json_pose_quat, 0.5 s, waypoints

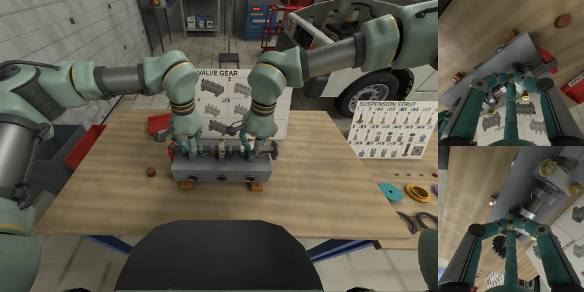R 453 -110 1015, 0 0 -100, 100 -4 0, 11, tips 0 -13 148, 12 6 148, -12 7 148. L 456 90 1015, 0 0 -100, 11 99 0, 10, tips 0 13 147, 11 -7 148, -12 -6 147. Base. Head 0 48. Camera 105 0 1414, 67 0 -74, 0 -100 0
{"right": {"position": [0.453, -0.110, 1.015], "rotation": [0.001, 0.720, 0.694, 0.002], "gripper": 0.011, "thumb": [0.000, -0.013, 0.148], "index": [0.012, 0.006, 0.148], "middle": [-0.012, 0.007, 0.148]}, "left": {"position": [0.456, 0.090, 1.015], "rotation": [0.000, 0.057, 0.998, 0.001], "gripper": 0.010, "thumb": [0.000, 0.013, 0.147], "index": [0.011, -0.007, 0.148], "middle": [-0.012, -0.006, 0.147]}, "base": [0.000, 0.000, 0.000], "head": [-0.002, 0.836]}

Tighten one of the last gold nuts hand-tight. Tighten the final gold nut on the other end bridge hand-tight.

{"right": {"position": [0.453, -0.109, 1.015], "rotation": [0.001, 0.975, 0.223, -0.001], "gripper": 0.013, "thumb": [0.000, 0.010, 0.133], "index": [-0.017, -0.009, 0.126], "middle": [0.013, -0.008, 0.127]}, "left": {"position": [0.456, 0.091, 1.014], "rotation": [-0.001, 0.566, 0.824, 0.000], "gripper": 0.012, "thumb": [0.000, -0.008, 0.134], "index": [-0.016, 0.009, 0.127], "middle": [0.014, 0.008, 0.127]}, "head": [-0.003, 0.834]}
